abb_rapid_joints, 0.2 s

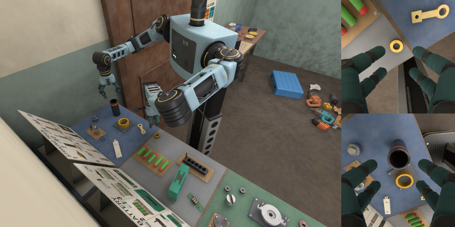R joints 32 50 -40 109 -122 100 45, 435 -259 1040, 0 0 -100, -100 8 0, 57, tips 19 -37 131, 19 36 131, -19 36 131, -19 -36 131. L joints 83 20 -116 118 -111 69 1, 294 27 988, 0 0 -100, -22 -98 0, 37, tips 19 28 130, 19 -26 130, -19 -26 130, -19 26 130. Torso joints 886. Base. Camera 537 637 1675, -36 -63 -69, -88 48 2
T_ROB_R: MoveAbsJ [31.8,50.5,-39.9,109.5,-121.7,99.7,44.9], vmax, fine, tool0;
T_ROB_R: g_MoveTo 56.6;
T_ROB_R: Set_thumb [18.6,-36.8,131.4];
T_ROB_R: Set_index [18.6,36.0,131.4];
T_ROB_R: Set_middle [-18.6,36.2,131.4];
T_ROB_R: Set_ring [-18.6,-36.2,131.4];
T_ROB_L: MoveAbsJ [82.8,20.0,-116.1,118.4,-110.8,68.7,1.4], vmax, fine, tool0;
T_ROB_L: g_MoveTo 37.0;
T_ROB_L: Set_thumb [18.6,27.6,130.5];
T_ROB_L: Set_index [18.6,-25.6,130.1];
T_ROB_L: Set_middle [-18.6,-25.6,130.1];
T_ROB_L: Set_ring [-18.6,25.7,130.1];
Set_torso [886.2];
Set_base [0.0,0.0,0.0];

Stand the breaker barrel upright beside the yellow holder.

T_ROB_R: MoveAbsJ [31.8,50.4,-39.8,109.4,-121.6,99.6,44.9], vmax, fine, tool0;
T_ROB_R: g_MoveTo 57.6;
T_ROB_R: Set_index [18.6,36.7,131.4];
T_ROB_R: Set_middle [-18.6,37.0,131.4];
T_ROB_R: Set_ring [-18.6,-37.0,131.4];
T_ROB_L: MoveAbsJ [79.8,20.2,-119.3,117.1,-115.3,66.1,1.3], vmax, fine, tool0;
T_ROB_L: g_MoveTo 34.1;
T_ROB_L: Set_thumb [18.6,27.3,130.4];
T_ROB_L: Set_index [18.6,-24.2,130.2];
T_ROB_L: Set_middle [-18.6,-24.2,130.2];
T_ROB_L: Set_ring [-18.6,25.1,130.8];
Set_base [0.1,-0.1,0.0];
